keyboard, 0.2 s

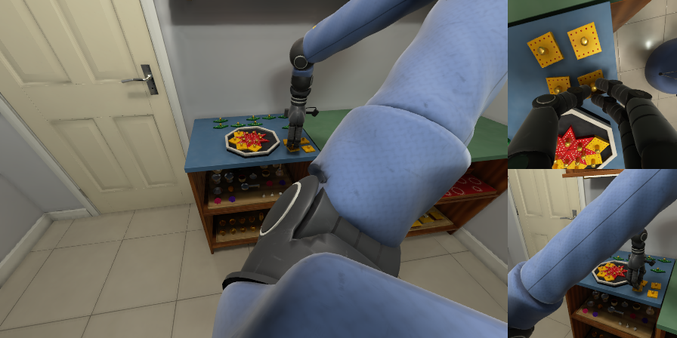R 172 444 730, -1 100 0, -11 0 -99, 2, tips 0 -14 177, 15 14 178, -15 9 177. Base. Head -64 39. Camera 1270, 0 63 77, 100 0 0

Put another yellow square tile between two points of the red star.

> a15 r19 w3 e1 x2
